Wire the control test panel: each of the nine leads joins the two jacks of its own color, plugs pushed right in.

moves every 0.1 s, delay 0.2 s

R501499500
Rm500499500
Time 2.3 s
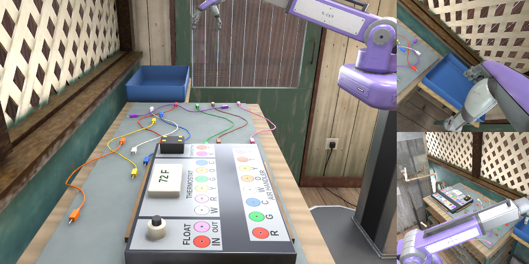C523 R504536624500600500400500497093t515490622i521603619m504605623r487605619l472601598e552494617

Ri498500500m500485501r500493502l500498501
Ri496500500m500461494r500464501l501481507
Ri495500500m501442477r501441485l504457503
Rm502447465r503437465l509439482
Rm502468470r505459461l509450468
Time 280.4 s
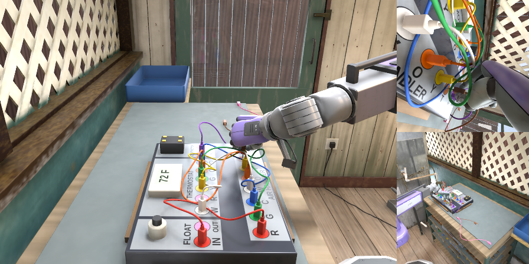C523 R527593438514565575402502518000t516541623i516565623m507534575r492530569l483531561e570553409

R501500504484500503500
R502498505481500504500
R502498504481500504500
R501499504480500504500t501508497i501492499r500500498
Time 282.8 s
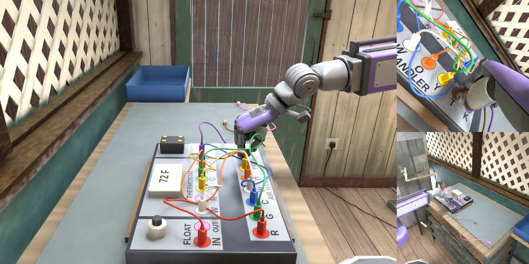C523 R528598439493599515401495486000t513543621i515564622m507533571r492529565l483531558e583546443

R500507502500493499500
R500507502
hold
hold
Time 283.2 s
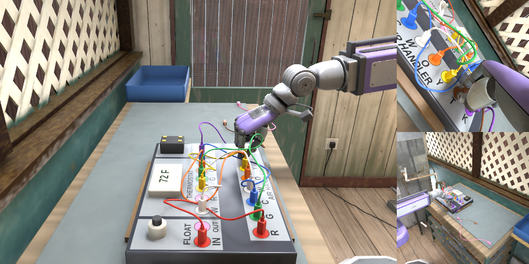C523 R528599439492599514404496472000t513544621i515565623m507533571r492529564l483531557e583547447

R500505502
R499502502t508533479i508461483m500499498
R499500502t506528484i506467487
R499498502t505524487i505472490
R499498502t504522489i504475492
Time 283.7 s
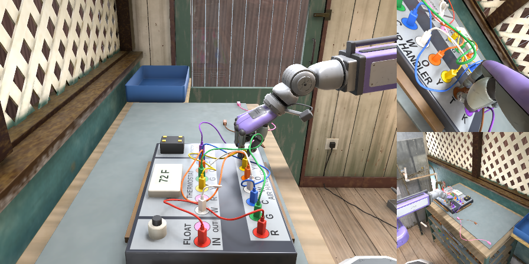C523 R528598439492599514404496472000t513544621i515565623m507533571r492529564l483531557e583546447

Rt504521490i504478493
Rt503520491i503480494
Rt503519492i503481495
Rt503518492m500500499
R500500502t502511495i502486497m500500503r499500502l500500502
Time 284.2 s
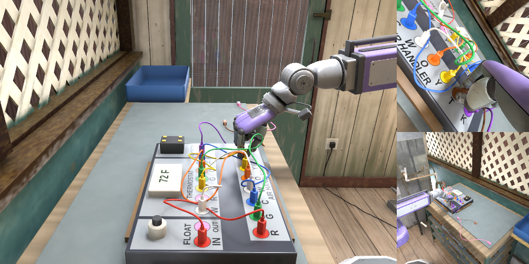C523 R528598439492599514404497472000t514542622i515564622m507533570r492529564l483531557e582546447

Rt501498498i501495499m500501506r499501506l500500505
Rt501489500i500501500m500503514r499502513l500501511
Rt500488500i499502500m500502509l500501508
Rt500489500i499503500m500504511
R501500501t500495500m499504511r500501503l500501502
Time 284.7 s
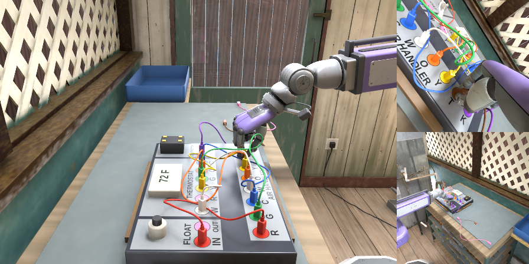C523 R528598439492599514404496472000t515538621i516564623m507533576r492530570l482531562e582546447

Rt500499500m499504511l500501505
R500499500m499503509l500501504
R500494500i500499500
R500486499m500502504
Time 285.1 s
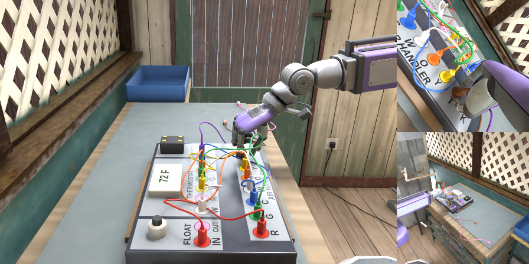C523 R528598440492599514404496472009t515528622i515567623m506537587r491531578l482532568e582546447

R500474498m500502502
R499466500m500500498
R498463505501500499500m500498495
R497466513502501499500t500499500i500501500m500498495
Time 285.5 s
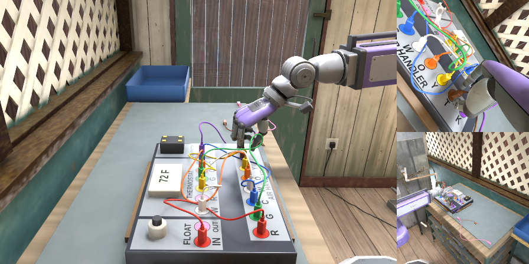C523 R528592439492599514404496472009t515529622i515566623m506539593r491532578l482532570e582541447

R496475525503503499500
R496485535505504499500m500499498
R496494543506505500500
R496500546506505500500
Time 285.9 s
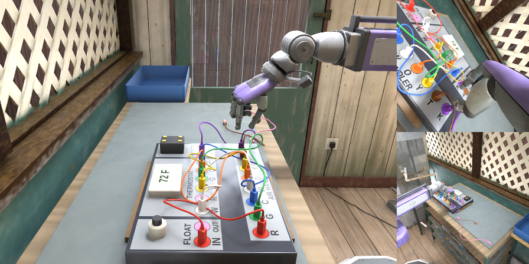C523 R526578444494598516404498474009t515528622i515567623m506537588r491532578l482532570e580530450

R497504548506505501500
R497505549506505501500
R498507548506505501500
R498508548507505501500
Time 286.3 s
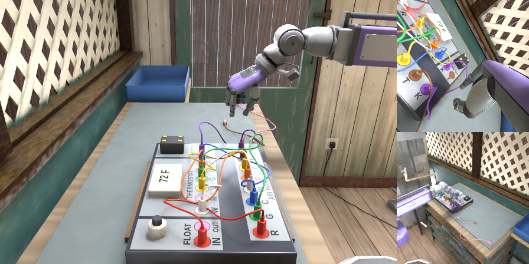C523 R524578463495597525402500480009t515528622i515567623m506536587r491532578l482532570e578529460

R498509547507505501500
R497511547506505501500
R497513547506505501500
R498515547507505501500
